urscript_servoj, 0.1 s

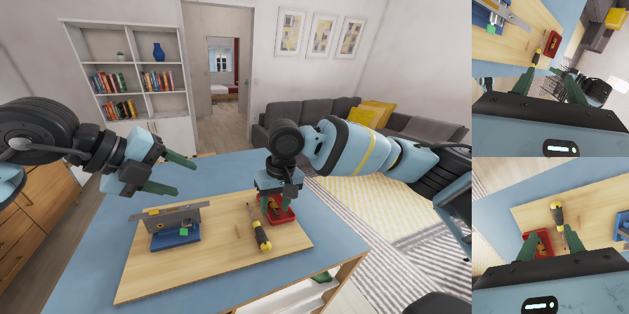R joints 120 49 -84 112 98 -98 70, 454 -221 163, -3 -1 -100, 9 100 -1, 51. L joints 117 35 -68 110 -83 63 -91, 488 5 295, 20 -71 -68, 14 -66 73, 60. Torso joints 415. Base. Camera 196 -27 506, 82 -26 -51, -30 -95 0
servoj([2.1017, 0.8467, -1.4742, 1.9627, 1.7078, -1.7148, 1.2146]) # right
rq_move(136) # right
servoj([2.0428, 0.6170, -1.1935, 1.9126, -1.4435, 1.1067, -1.5807]) # left
rq_move(115) # left
set_torso([0.415])
set_base([0.000, 0.000, 0.0000])

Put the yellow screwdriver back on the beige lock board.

halt
